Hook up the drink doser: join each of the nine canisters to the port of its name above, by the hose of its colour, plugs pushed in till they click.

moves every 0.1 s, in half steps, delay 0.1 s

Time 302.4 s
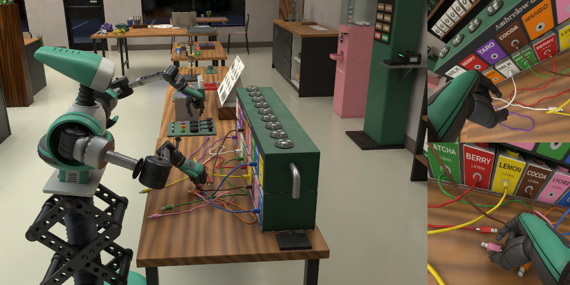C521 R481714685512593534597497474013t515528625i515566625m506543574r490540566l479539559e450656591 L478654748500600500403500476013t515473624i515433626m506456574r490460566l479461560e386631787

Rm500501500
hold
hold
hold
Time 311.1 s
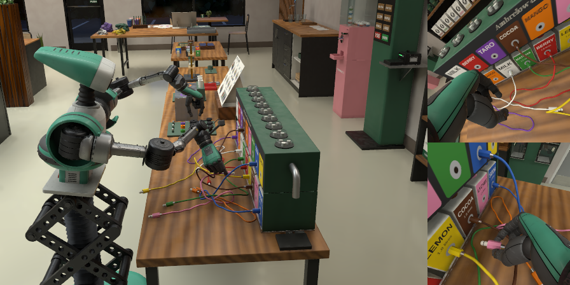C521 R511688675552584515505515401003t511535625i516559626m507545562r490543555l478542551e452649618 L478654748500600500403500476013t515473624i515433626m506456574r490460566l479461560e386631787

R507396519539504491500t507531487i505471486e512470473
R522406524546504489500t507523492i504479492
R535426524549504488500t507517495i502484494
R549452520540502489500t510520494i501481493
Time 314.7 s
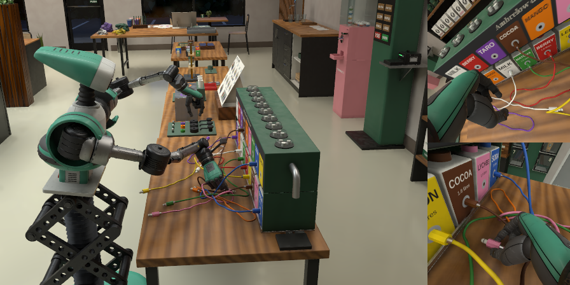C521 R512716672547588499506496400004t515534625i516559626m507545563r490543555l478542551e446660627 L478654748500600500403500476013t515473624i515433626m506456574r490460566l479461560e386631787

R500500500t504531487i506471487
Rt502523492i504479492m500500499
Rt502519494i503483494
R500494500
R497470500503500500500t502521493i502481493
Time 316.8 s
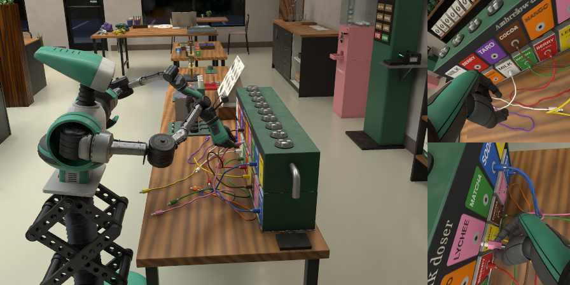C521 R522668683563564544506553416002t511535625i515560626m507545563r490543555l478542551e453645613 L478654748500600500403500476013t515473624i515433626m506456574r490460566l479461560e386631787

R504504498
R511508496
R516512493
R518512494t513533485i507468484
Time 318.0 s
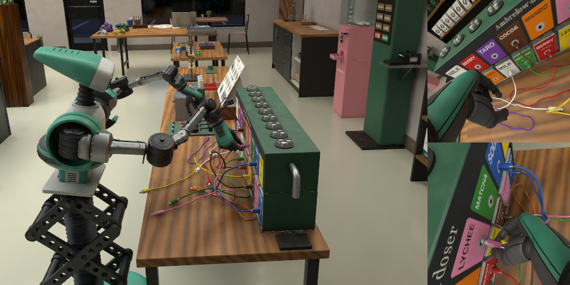C521 R528670682563564544505553415003t513535625i515560626m507545563r490543555l478542551e453645615 L478654748500600500403500476013t515473624i515433626m506456574r490460566l479461560e386631787

R500500500
R494498498
R490500500
R486500498
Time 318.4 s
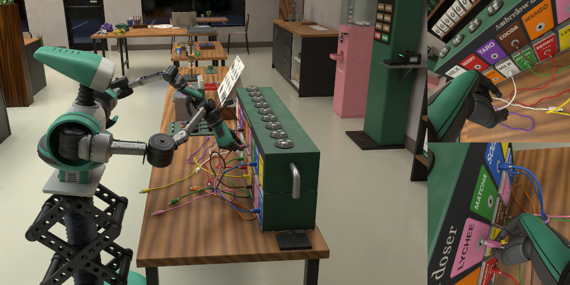C521 R527670682564564544505553415003t514535625i515560626m507545563r490543555l478542551e453646614 L478654748500600500403500476013t515473624i515433626m506456574r490460566l479461560e386631787

R487498500
hold
hold
hold
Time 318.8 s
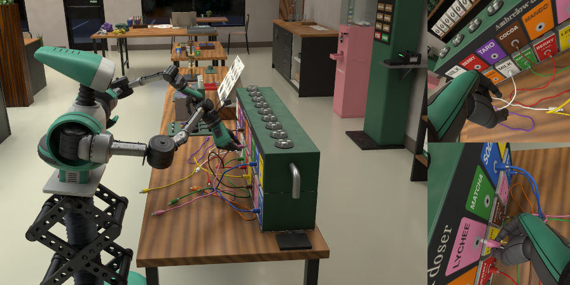C521 R525670682564564544505553415003t515535625i515560626m507545563r490543555l478542551e453647613 L478654748500600500403500476013t515473624i515433626m506456574r490460566l479461560e386631787

R504498508
R505498512
R508496512
R509498505
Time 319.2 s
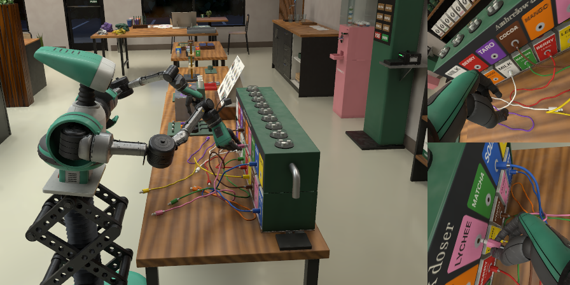C521 R526670683564564544505553415003t515535625i515560626m507545563r490543555l478542551e453646615 L478654748500600500403500476013t515473624i515433626m506456574r490460566l479461560e386631787

R510498500
R510500500
hold
hold
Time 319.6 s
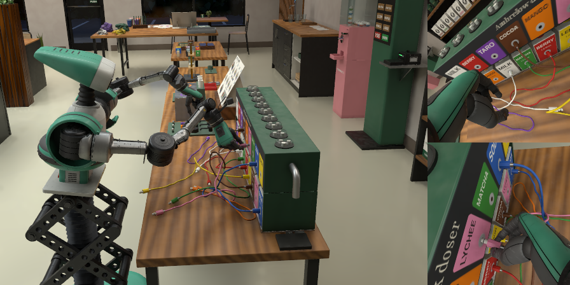C521 R528670684563564544505553415003t515535625i515560626m507545563r490543555l478542551e453645616 L478654748500600500403500476013t515473624i515433626m506456574r490460566l479461560e386631787

R500498500
hold
hold
R501496498500498500500t507535484i507465482
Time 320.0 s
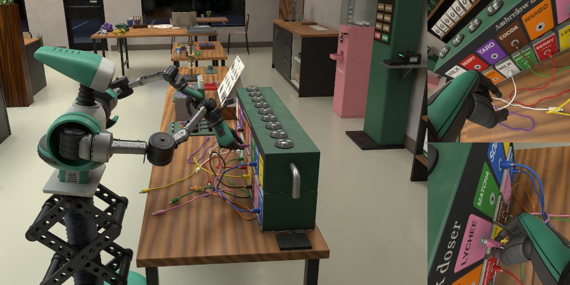C521 R528670684564564544505553415003t515535625i515560626m507545563r490543555l478542551e453645616 L478654748500600500403500476013t515473624i515433626m506456574r490460566l479461560e386631787

R504494495500494497500t508536483i508464481
R507492495t508536482
R509492495
R511492499500502500500e502482507
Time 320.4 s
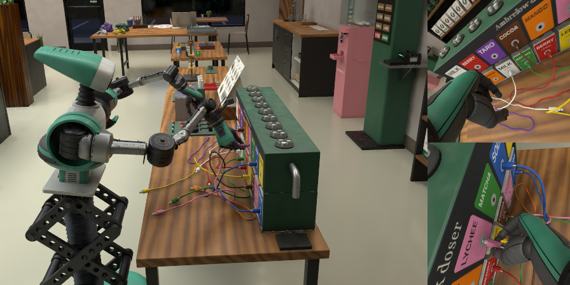C521 R528670683563563545508553416002t514536625i515560626m507545563r490543555l478542551e453645615 L478654748500600500403500476013t515473624i515433626m506456574r490460566l479461560e386631787

R514492502500506503500e501474514
R516494503501510506500e499472523
R515496504501510506500e498476527
R512496502500508503500e497480519
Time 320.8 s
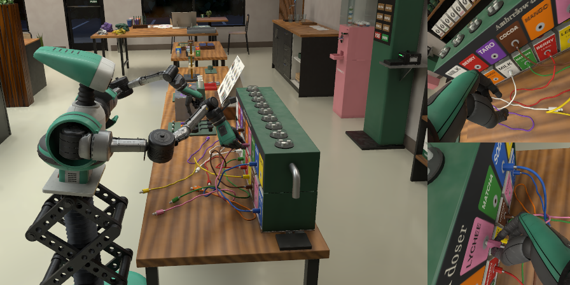C521 R530669683562565543502553415002t513536625i515561626m507545563r490543555l478542551e453641618 L478654748500600500403500476013t515473624i515433626m506456574r490460566l479461560e386631787

R511496499e500484510
Re502488504
R511496499
hold
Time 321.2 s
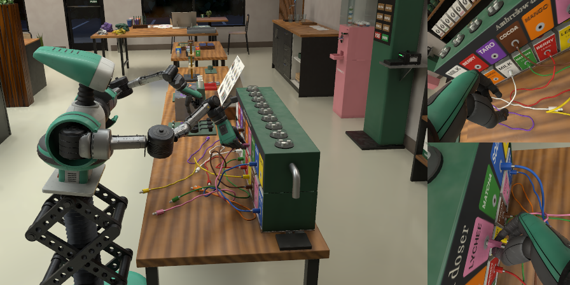C521 R530669683563566541500553415002t513537624i515561626m507545563r490543555l478542551e453639619 L478654748500600500403500476013t515473624i515433626m506456574r490460566l479461560e386631787

hold
hold
R506498499t506518494i504479493
R502500501500500500500t500499500i500499500e501492498
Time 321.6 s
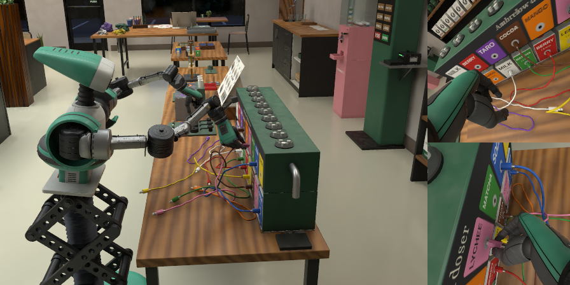C521 R530669683563566541500553415002t513537624i515562627m507545563r490543555l478542551e453639619 L478654748500600500403500476013t515473624i515433626m506456574r490460566l479461560e386631787

R500502500500502503500i500501500e500488503
R501500498500504503500t500498500i499501499e501486506
R497502497499506504500t501498500i500501499e499490507
R491504498499506504500t501498500i500501500
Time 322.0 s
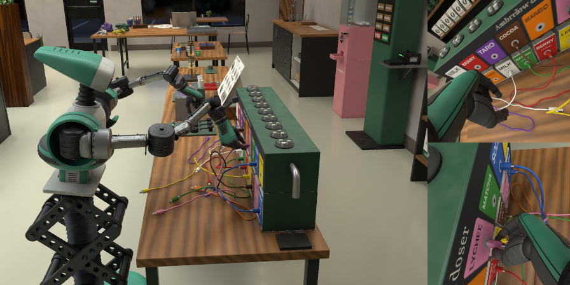C521 R531669683562567540497553415006t512535624i515564627m507545563r490543555l478542551e453637619 L478654748500600500403500476013t515473624i515433626m506456574r490460566l479461560e386631787

R476504498t501493500i499504500m500498503r500499504l500498503e500524497
R466506498t502494499i500502499m500499504l500499503e499544489
R475506495500502500500t502496500i500500499m500499507r500498507l501498506e498538493
Ri500498499r500499504l500499503
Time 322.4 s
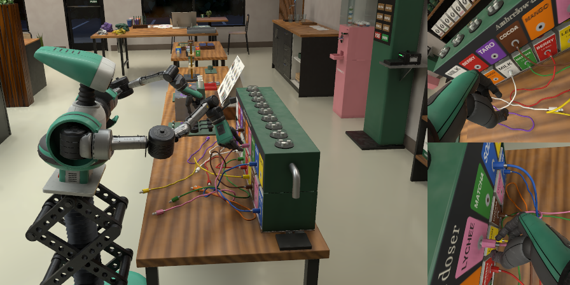C521 R526670683562568539495553415012t514528624i515567626m507544566r490542559l478541553e453643618 L478654748500600500403500476013t515473624i515433626m506456574r490460566l479461560e386631787

R500498500t501501501m500500503r500500502
Rt500503500i500496500m499500505r500499504l501499504
Rt500506500i501495500l501499504
Rt500506500i501495500
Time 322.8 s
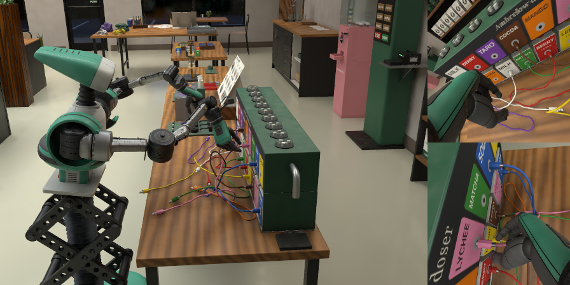C521 R525670683562568538494553415010t515529625i515564626m506544572r490540564l479539558e453643618 L478654748500600500403500476013t515473624i515433626m506456574r490460566l479461560e386631787

Rt500505500i501494500
Rt500505500i500495500
Rt500505500i500495500
Rt500505500i500494500
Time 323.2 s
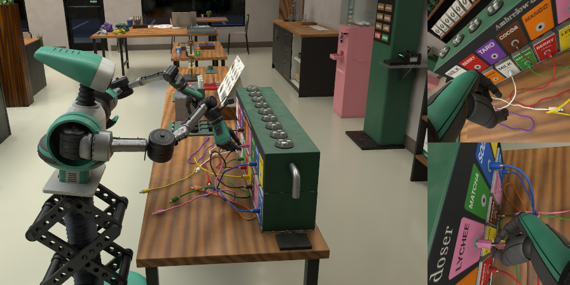C521 R525670683562568538494553415000t515536625i516558626m506544574r490540566l479539560e453643618 L478654748500600500403500476013t515473624i515433626m506456574r490460566l479461560e386631787

Ri500499500
Rt501509497i502490497m500500499r500500499l500500499
Rt501516495i503483494m500500497r500500497l501500497
Rt502518494i504480493
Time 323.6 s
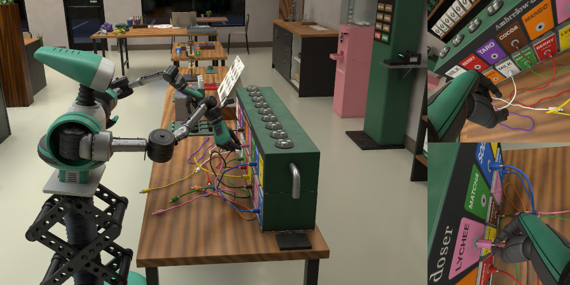C521 R525670683562568538494553415000t515538625i516557626m506544574r490540565l479539559e453643618 L478654748500600500403500476013t515473624i515433626m506456574r490460566l479461560e386631787

Rt502518494m500500497r500500497
Rt502519493i502479492m500500497r500500497l501500497
Rt501521492i498477490m500500497
Rt501524490i498474488m500500497r500500497
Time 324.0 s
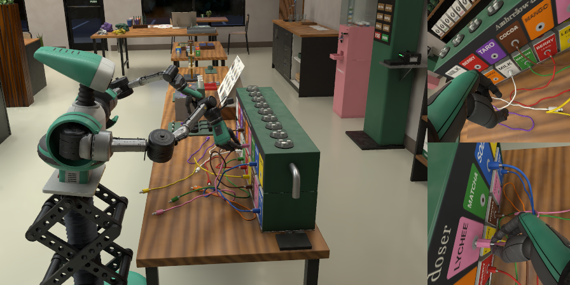C521 R525671682562568538494553415000t516539625i521556627m506544570r491540561l480539556e453643618 L478654748500600500403500476013t515473624i515433626m506456574r490460566l479461560e386631787

R504498501t503526488i501472486m501500497r500500497l500500498
R504498501t504527488i504470486m501500497l500500498
R506496502m500500497r499501498e500488503
R509494502i505471486m500500497l500501499e502482501
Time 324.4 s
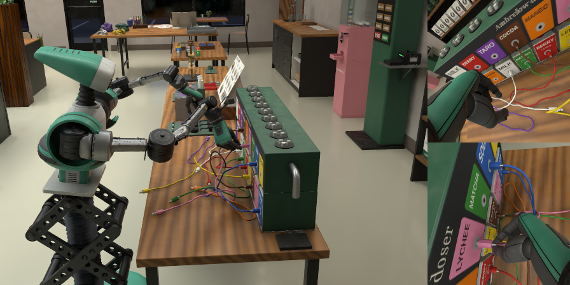C521 R526670682562568538494553415000t513540624i516556627m507544566r491540558l479539553e453642619 L478654748500600500403500476013t515473624i515433626m506456574r490460566l479461560e386631787

R515492504e501480506
R520492504m500501498r500501499l500501499e500480510
R525492505e498478514
R526492506e497478516
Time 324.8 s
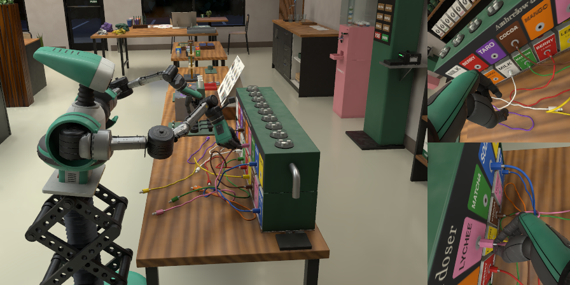C521 R527669683562569538494553415000t511543624i516558627m506545563r490541557l479540552e453638620 L477654748500600500403500476013t515473624i515433626m506456574r490460566l479461560e386631787

R525498505r500501499l500501499e497482513
R522500502e498486506
R523502498e500488500
R522500495i506468485r499502499l500501499e503488497
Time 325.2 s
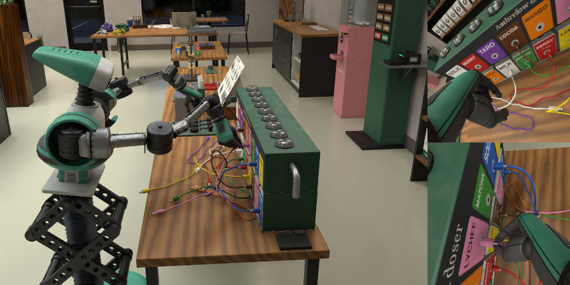C521 R528669684562569538493553415000t511543623i516558627m506545563r490542556l478541551e452636621 L477654748500600500403500476013t515473624i515433626m506456574r490460566l479461560e386631787

R524498494e503488497
R524494496e500488500
R523494498e499488504
R523494501
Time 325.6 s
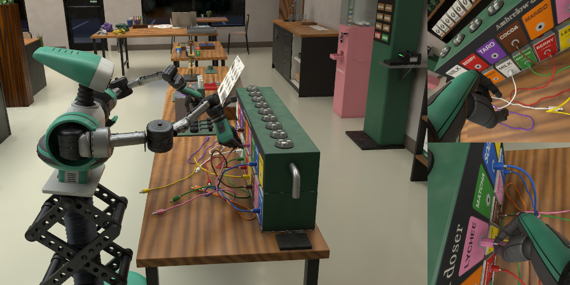C521 R528669684561569538493553415000t511543623i515559627m506545563r490543556l478542550e453634621 L477654748500600500403500476013t515473624i515433626m506456574r490460566l479461560e386631787

R524496499
R523498498
hold
hold
R508500499500498497500e500512500
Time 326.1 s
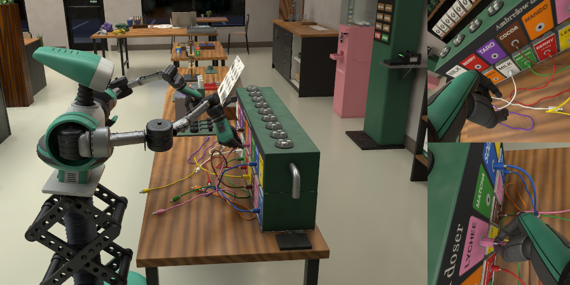C521 R528669684561569538493553415000t511544623i515559627m506545563r489543556l478542550e453634621 L477654748500600500403500476013t515473624i515433626m506456574r490460566l479461560e386631787

R497500500500500500500t506514494i504476491m500500502r500499502l500499501e498524499
R496500499t504497499i501494496m500499504r500499504l501499503e500520497
R497496497t504485501i499507498m500497509r500498508l501498508e501508496
R498484493t502484501i497509498m500498508r500499505l501498505e502498491
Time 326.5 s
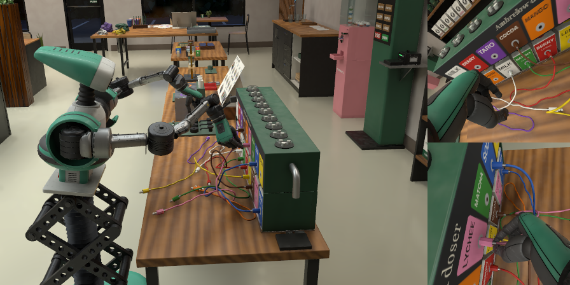C521 R527670684561570538492553415000t513540623i517558626m506544566r490542558l478541552e453637620 L478655748499600500403499476013t515473624i515433626m506456574r490460566l479461560e386631787

R493476489t502485501i498510499m500498505l500499503
R490472484t500494500m500500502r500500502l500500502
R487470479499498502500i499501500m500501502
R474470465496488505500t500501500r500500502
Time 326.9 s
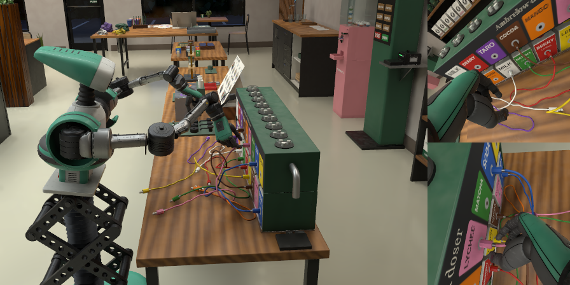C521 R526665681561569538493553415015t515526624i515568625m507542572r490541563l478539558e454636617 L478654748500600500403500476013t515473624i515433626m506456574r490460566l479461560e386631787

R460472454492476509500t500501500r500500502l501500501
R452474426487460513500
R450476401482448516500r500499501l501500501
R452480380478442518500
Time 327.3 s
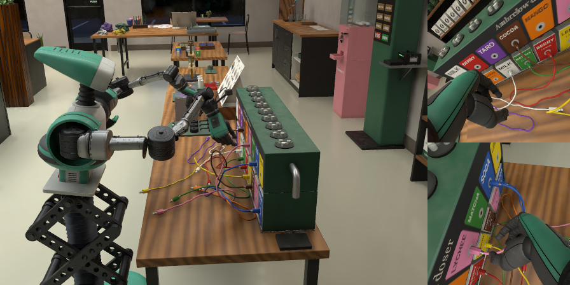C521 R516659667545577545511546412014t515527624i515567625m507543574r490541566l479539559e454637598 L478654748500600500403500476013t515473624i515433626m506456574r490460566l479461560e386631787

R454484374475440518500e476472363
R458486372473440514500e462448362
R459486370471440513500e448454368
R461488372471440510500e439478382
